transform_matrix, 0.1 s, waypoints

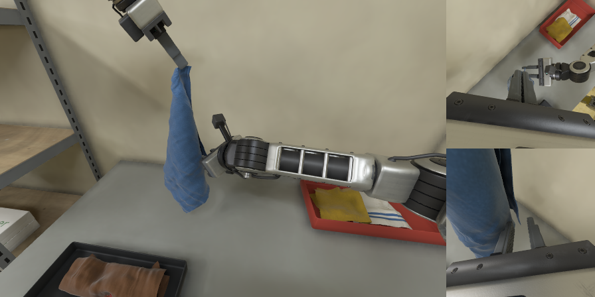R 586 -16 208, 78 37 -50, 55 -78 29, 25. L 574 37 460, 31 -49 -82, -93 -34 -15, 2. Base. Head -6 32. Camera 129 -9 513, 85 -9 -52, -10 -100 0
right matrix: 0.284 0.553 0.783 0.586 0.505 -0.781 0.368 -0.016 0.815 0.291 -0.501 0.208; gripper: 0.025
left matrix: 0.199 -0.929 0.312 0.574 -0.805 -0.337 -0.489 0.037 0.559 -0.153 -0.815 0.460; gripper: 0.002
base: 0.000 0.000 0.000
head: -0.100 0.552

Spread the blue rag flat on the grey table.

right matrix: 0.284 0.552 0.784 0.591 0.504 -0.781 0.368 -0.016 0.815 0.291 -0.501 0.207
left matrix: 0.194 -0.930 0.312 0.574 -0.808 -0.332 -0.487 0.037 0.557 -0.158 -0.815 0.460; gripper: 0.000
base: 0.000 0.000 0.001
head: -0.091 0.562
